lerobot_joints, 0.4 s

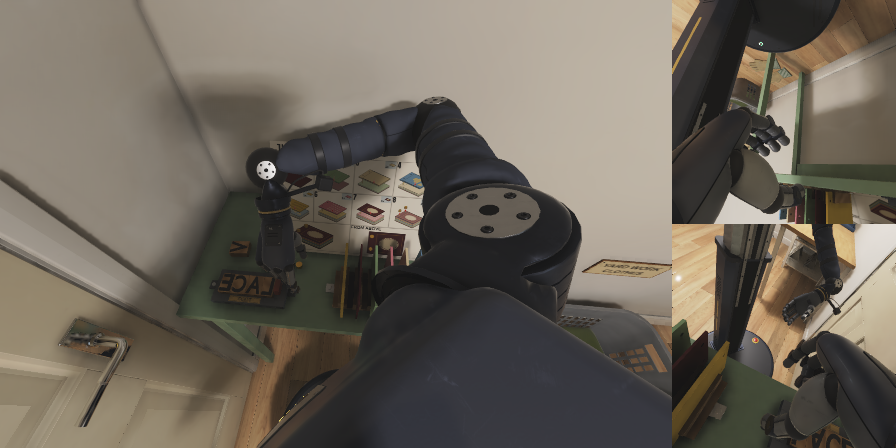R joints 64 58 -81 117 109 -81 -67, 318 -191 154, -16 -14 -98, -57 82 -2, 42, tips 15 8 124, 15 86 125, 7 43 74, -10 41 66, -22 39 60. L joints -49 12 1 108 78 -70 100, 143 88 -28, 41 -91 5, 44 25 86, 50, tips 15 -14 124, 21 -79 125, 4 -79 125, -12 -80 122, -27 -82 109. Torso joints 812. Base. Head -49 54. Camera 98 -56 663, 39 -44 -81, -75 -66 0
{"right_j1.pos": 63.9, "right_j2.pos": 57.9, "right_j3.pos": -80.9, "right_j4.pos": 116.7, "right_j5.pos": 109.4, "right_j6.pos": -80.9, "right_j7.pos": -67.3, "right_grip.pos": 44, "right_thumb_x.pos": 14.8, "right_thumb_y.pos": 7.6, "right_thumb_z.pos": 124.4, "right_index_x.pos": 14.9, "right_index_y.pos": 85.9, "right_index_z.pos": 125.3, "right_middle_x.pos": 6.7, "right_middle_y.pos": 43.3, "right_middle_z.pos": 73.7, "right_ring_x.pos": -10.1, "right_ring_y.pos": 40.6, "right_ring_z.pos": 65.7, "right_little_x.pos": -21.6, "right_little_y.pos": 38.7, "right_little_z.pos": 59.9, "left_j1.pos": -49.0, "left_j2.pos": 12.2, "left_j3.pos": 1.4, "left_j4.pos": 108.3, "left_j5.pos": 78.4, "left_j6.pos": -70.1, "left_j7.pos": 99.7, "left_grip.pos": 52, "left_thumb_x.pos": 15.1, "left_thumb_y.pos": -14.3, "left_thumb_z.pos": 124.5, "left_index_x.pos": 21.0, "left_index_y.pos": -79.1, "left_index_z.pos": 125.5, "left_middle_x.pos": 4.1, "left_middle_y.pos": -79.0, "left_middle_z.pos": 125.4, "left_ring_x.pos": -12.4, "left_ring_y.pos": -80.2, "left_ring_z.pos": 121.6, "left_little_x.pos": -27.5, "left_little_y.pos": -82.0, "left_little_z.pos": 109.2, "t1.pos": 811.6, "forward.pos": 0.0, "left.pos": 0.0, "turn_left.pos": 0.0, "pan.pos": -48.9, "tilt.pos": 54.1}

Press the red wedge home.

{"right_j1.pos": 64.1, "right_j2.pos": 59.1, "right_j3.pos": -80.1, "right_j4.pos": 118.6, "right_j5.pos": 111.1, "right_j6.pos": -81.3, "right_j7.pos": -66.9, "right_grip.pos": 44, "right_thumb_x.pos": 14.7, "right_thumb_y.pos": 7.7, "right_thumb_z.pos": 124.4, "right_index_x.pos": 14.9, "right_index_y.pos": 85.7, "right_index_z.pos": 125.3, "right_middle_x.pos": 6.6, "right_middle_y.pos": 43.2, "right_middle_z.pos": 73.8, "right_ring_x.pos": -10.1, "right_ring_y.pos": 40.6, "right_ring_z.pos": 64.8, "right_little_x.pos": -21.3, "right_little_y.pos": 38.6, "right_little_z.pos": 60.0, "left_j1.pos": -48.9, "left_j2.pos": 12.2, "left_j3.pos": 1.4, "left_j4.pos": 108.2, "left_j5.pos": 78.4, "left_j6.pos": -70.0, "left_j7.pos": 99.7, "left_grip.pos": 52, "left_thumb_x.pos": 15.2, "left_thumb_y.pos": -13.8, "left_thumb_z.pos": 124.5, "left_index_x.pos": 21.0, "left_index_y.pos": -79.1, "left_index_z.pos": 125.6, "left_middle_x.pos": 4.1, "left_middle_y.pos": -78.5, "left_middle_z.pos": 124.9, "left_ring_x.pos": -12.5, "left_ring_y.pos": -80.2, "left_ring_z.pos": 121.6, "left_little_x.pos": -27.3, "left_little_y.pos": -82.4, "left_little_z.pos": 109.1, "t1.pos": 811.6, "forward.pos": 0.0, "left.pos": 0.0, "turn_left.pos": 0.0, "pan.pos": -48.9, "tilt.pos": 54.1}
